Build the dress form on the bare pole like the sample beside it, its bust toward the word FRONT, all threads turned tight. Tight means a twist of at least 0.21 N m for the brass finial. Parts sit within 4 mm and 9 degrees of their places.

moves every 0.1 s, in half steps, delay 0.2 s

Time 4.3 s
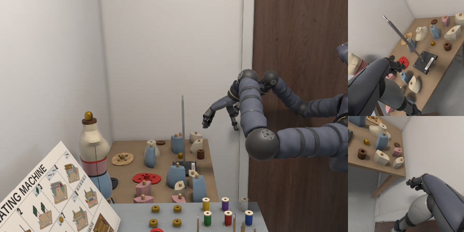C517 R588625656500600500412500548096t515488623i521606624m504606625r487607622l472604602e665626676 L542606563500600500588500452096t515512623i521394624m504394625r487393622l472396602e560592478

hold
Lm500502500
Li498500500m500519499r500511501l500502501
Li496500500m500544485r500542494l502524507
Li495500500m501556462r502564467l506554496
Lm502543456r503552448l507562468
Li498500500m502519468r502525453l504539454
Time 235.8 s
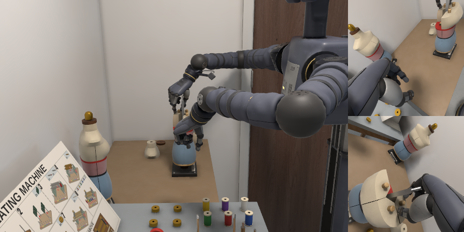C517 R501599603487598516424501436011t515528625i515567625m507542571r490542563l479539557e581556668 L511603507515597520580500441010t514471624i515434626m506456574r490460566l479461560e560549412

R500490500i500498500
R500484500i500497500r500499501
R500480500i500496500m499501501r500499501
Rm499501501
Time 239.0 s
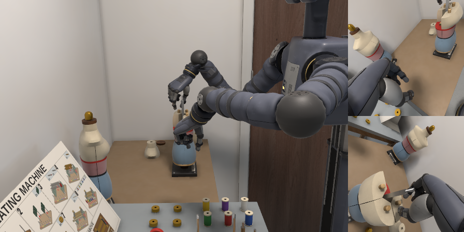C517 R501593604488598517423501436011t515528625i515565625m506543574r490541566l478539560e572601638 L511603507516597520580500441010t514471624i515434626m506456574r490460566l479461560e560549412

R496546590502520496500
R496550592502522496500
R501552589502520496500
R505552587502520496500
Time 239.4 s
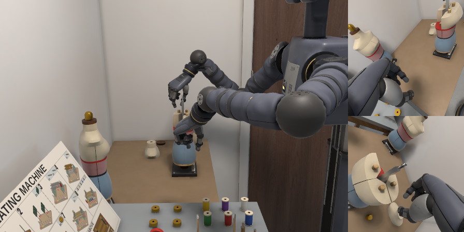C517 R501599621493598520416505446011t515528625i515565625m506543574r490541566l478539560e583599647 L511603508515597520580500441010t514471624i515435626m506456574r490460566l479461560e560549412

R513552588504520497500
R521552587503522494500
R529552584503522494500e548508506
R534552581502520496500e550510502
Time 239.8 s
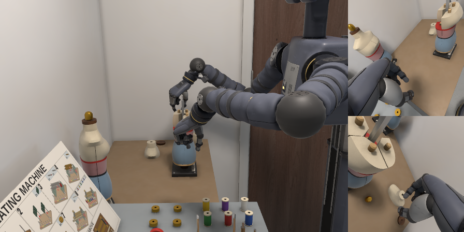C517 R503611641499597522409509460011t515528625i515565625m506543574r490541566l478539560e594600651 L511603507516597520580500441010t514471624i515435626m506456574r490460566l479461560e560549412

R540552578502520496500e552508503
R547550575503520494500e550506500
R547550573503520494500
R544552568503520494500
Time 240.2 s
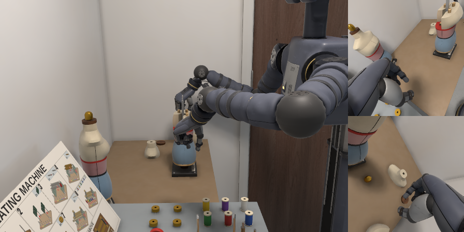C517 R512622659507597523404512475011t515528625i515565625m506543574r490541566l478539560e605602651 L511603507516597520580500441010t514471624i515435626m506456574r490460566l479461560e560549412

R535550555502516496500
R527544542501514496500
R519534527501510496500
R510526513502506498500
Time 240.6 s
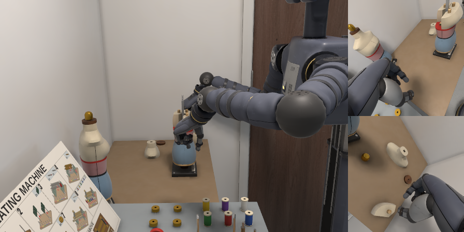C517 R521633672513597522402516489011t515528625i515565625m506543574r490541566l478539560e612603650 L511603507515597520580500441010t514471624i515435626m506456574r490460566l479461560e560549412

R503514504
hold
R500500498500500500500
hold
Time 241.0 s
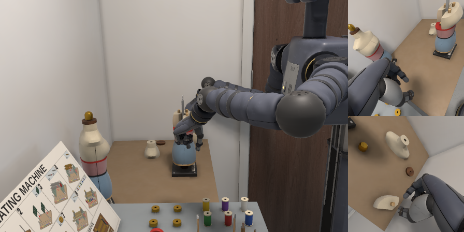C517 R523638675515596523402517493011t515528625i515565625m506543574r490541566l478539560e613604649 L511603507515597520580500441010t514471624i515435626m506456574r490460566l479461560e560549412

R500504500
R501520504
R503540506
R505550507
R505548507
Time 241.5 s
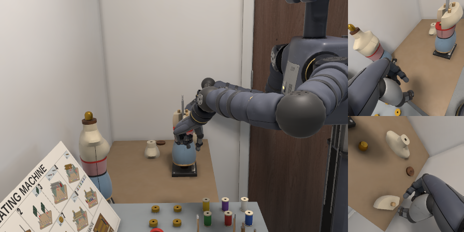C517 R523641676515596522402517493011t515528625i515565625m506543574r490541566l478539560e614605648 L511603507515597520580500441010t514471624i515435626m506456574r490460566l479461560e560549412

R503538504
R502526502
hold
R504508501
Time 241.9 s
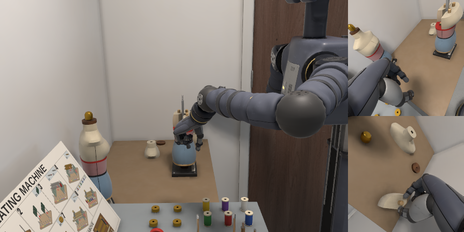C517 R524650677515596522402517493011t515528625i515564625m506543574r490541566l478539560e615606646 L511603507515597520580500441010t514471624i515434626m506456574r490460566l479461560e560549412

Rt500505500i500497501
Rt500506500i500496501
Ri500495500
Rt500500499i501493500
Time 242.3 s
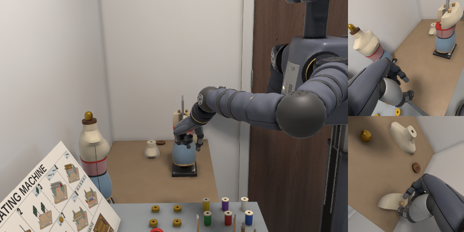C517 R523650677514596523402516493008t515530625i515563626m506543574r490541566l478539560e615606646 L511603507515597520580500441010t514471624i515434626m506456574r490460566l479461560e560549412

Ri501493499
Ri501493500
Rt500501500i501494499
Rt501506499i501495498m500500499l501500499
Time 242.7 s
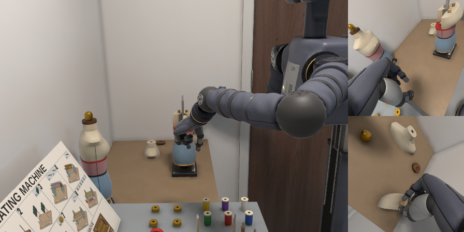C517 R524651677514596523402516493004t515531624i516556626m506543574r490541566l478539560e615607646 L511603507515597520580500441010t514471624i515435626m506456574r490460566l479461560e560549412

Rt501510498i501492497m500500497r500500497l501500497
Ri501493497
Rt501510498i501492497m500500497r500500497
Rm500500497r500500497l501500497
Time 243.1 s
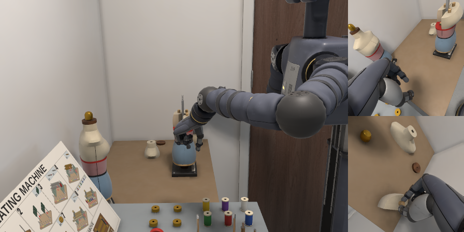C517 R524651677514596523402516493002t515532624i516554626m506543573r490540564l479539558e615607646 L511603507515597520580500441010t514471624i515434626m506456574r490460566l479461560e560549412

Rm500500497
Rm500500497r500500497
Rm500500497r500500497l500500498
R502502500
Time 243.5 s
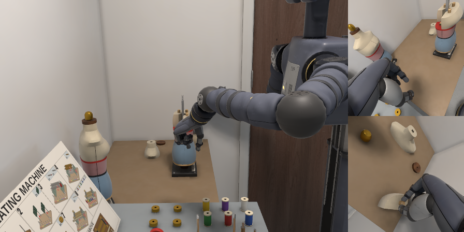C517 R524651677515596523402517493002t515532624i516555626m506543569r490540560l480539555e615607646 L511603507515597520580500441010t514471624i515435626m506456574r490460566l479461560e560549412

R502480500m500500497r500501497l500501498
R500454500
R492422499500504500500t501506498i501493498m500501497r499501499l500501499
R487402494500508500500t501505498i501494498m500501499r499501500l500501500
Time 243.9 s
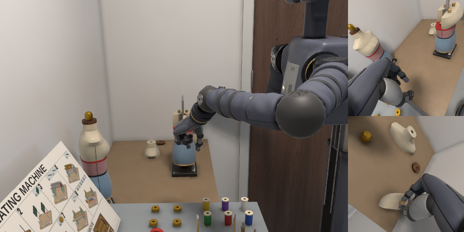C517 R524646677515596523402517493002t515533624i516555626m506544565r491541557l479540552e615605648 L511603508516597520580500441010t514471624i515434626m506456574r490460566l479461560e560549412

R481394493500508500500i501493498r499501501
R479396493500508500500t500507498i501492497m500500501e458474525
R477396493500510500500t501508498r500501500
R477396491498510500500t501509498i502491497m500500499r500501499
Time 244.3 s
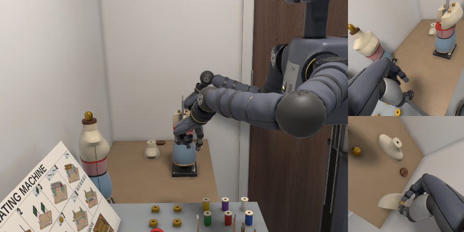C517 R520624676516596522401517499003t515532624i516555626m506545565r490542558l479541552e608600653 L511603507515597520580500441010t514471624i515434626m506456574r490460566l479461560e560549412

R477394491498510500500l500501499
R477396491500510498500r500501498
R477398489500508498500i501491497m500500499
R476398485500508500500e450438526
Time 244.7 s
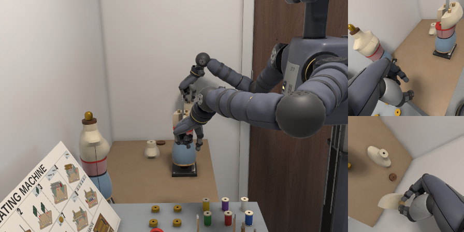C517 R515601674518596520402517506002t515533624i517555626m506545564r490543557l478542552e597590659 L511603507515597520580500441010t514471624i515435626m506456574r490460566l479461560e560549412

R471402472500508502500e458424529
R467412455500510500500e460414527
R464430435498510500500e456428514
R462450418498510502500e448448499
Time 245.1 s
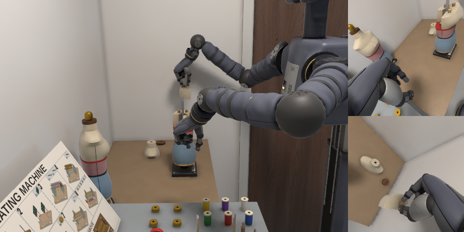C517 R509580668520596519402517513002t515533624i516555626m506545563r490543556l478542551e587574665 L511603508515597520580500441010t514471624i515434626m506456574r490460566l479461560e560549412

R462472406500508502500e445464489
R464488401500508500500e444472483
R464496401500508500500e442472478
R465498399498508500500e441472474
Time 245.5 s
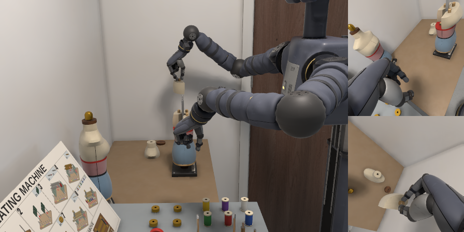C517 R501573648521596518404517520002t515532624i516555626m506545563r490543556l478542551e575565663 L511603507515597520580500441010t514471624i515434626m506456574r490460566l479461560e560549412

R467500399498510500500e439470470
R467500399500510500500e440466466
R467500399500508502500e440460462
R467502397498508502500e443458458
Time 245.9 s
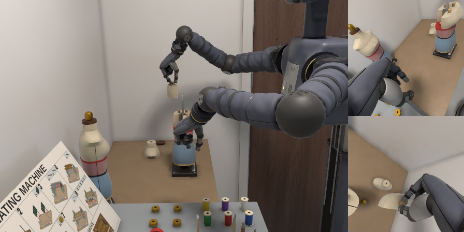C517 R493573626522596516405518527002t515533624i516555626m506545563r490543556l478542551e561558656 L511603507515597520580500441010t514471624i515434626m506456574r490460566l479461560e560549412

R471508397498510500500e444460452
R477514398500510500500t501508498i501493497e446460449
R487526401500508500500t501507498m500500501r500500501e456460454
R500540409500508500500t501508498e465466459
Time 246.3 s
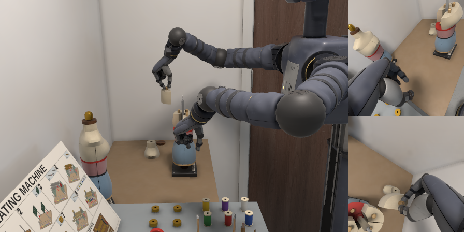C517 R487575603523596514407517533002t515532624i516554626m506545563r490543556l478542551e549549646 L511603507516597520580500441010t514471624i515434626m506456574r490460566l479461560e560549412

R519556428500510502500i502492498e479474473 Le500498500
R539568449498508502500t501509497i502491497m500500499e493492491
R547560480498506500500i501491497r500500499e505510509
R546546504
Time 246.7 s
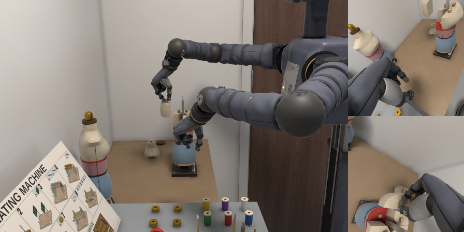C517 R490586587524596513410517539002t515533624i517555626m506545564r490543557l478542551e544544640 L511603507516597520580500441010t514471624i515435626m506456574r490460566l479461560e560549412

R536530517t501507498i501493497
R526514517t500505499i501495498m500500501r500500501
R513506510t500504499i501496499m500500503r500499502l501499502
Rm500499503r500499503
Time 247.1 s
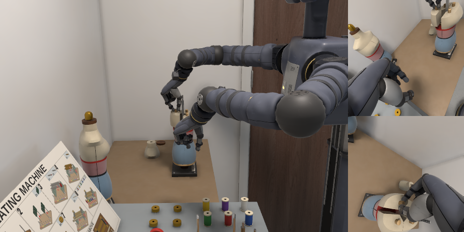C517 R498594589524596512410517540002t515533624i517555625m506545563r490543556l478542551e547547644 L511603508515597520580500441010t514471624i515435626m506456574r490460566l479461560e560549412

Rm500499503l501499502
R500498500
hold
hold
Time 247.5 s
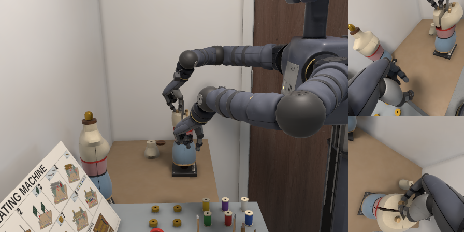C517 R499594589524596512410517540002t515532624i517555626m506544567r490542559l479541554e548547645 L511603507516597520580500441010t514471624i515435626m506456574r490460566l479461560e560549412

hold
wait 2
R505500505500496500500m500500501r500499501l500499501
R509502507500492502500
hold
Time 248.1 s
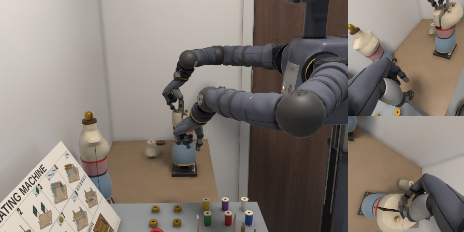C517 R499594589524596513410517540002t515532624i517555626m506544567r490542559l479541554e548547645 L511603507516597520580500441010t514471624i515435626m506456574r490460566l479461560e560549412

hold
hold
hold
hold
